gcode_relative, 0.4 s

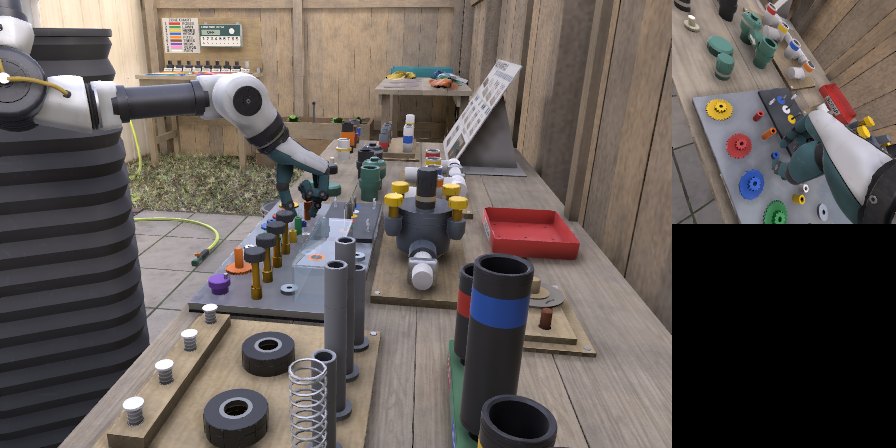R 415 -346 42, -1 0 -100, 100 4 -1, 11, tips 15 28 125, 15 65 125, 6 44 75, -10 40 67, -21 39 60. Base. Camera 127 -1180 326, 36 87 -33, 92 -39 0

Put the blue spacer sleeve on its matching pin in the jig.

G91 G1 X0.2 Y-0.8 Z-12.4 A0.0 B0.0 C0.0 S11.4
